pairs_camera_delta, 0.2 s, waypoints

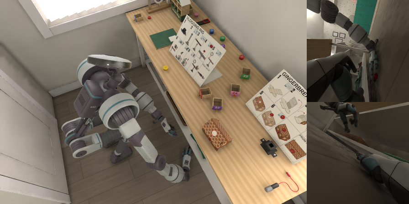R 331 531 1960, 27 -2 96, 24 -97 -9, 26, tips 72 128 92, 38 177 119, 6 171 142. L 213 288 1900, 83 42 36, -9 -54 84, 36, tips 23 -19 141, 23 -97 142, 9 -55 93. Base. Camera 1915, -9 -52 -85

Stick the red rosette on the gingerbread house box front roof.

R: position x=-14 y=+2 z=+0 rotation rx=-0.3 ry=-1.8 rz=-3.0 grip=-1 thumb thumb_x=+0 thumb_y=+0 thumb_z=-1 index index_x=+0 index_y=+0 index_z=+0 middle middle_x=+0 middle_y=+0 middle_z=+0 | L: position x=-4 y=-4 z=+3 rotation rx=+0.5 ry=-1.9 rz=+0.5 grip=-5 thumb thumb_x=+1 thumb_y=-6 thumb_z=-2 index index_x=+1 index_y=+5 index_z=-1 middle middle_x=+0 middle_y=+0 middle_z=-1 | base forward=+0 left=+0 turn_left=+0.0
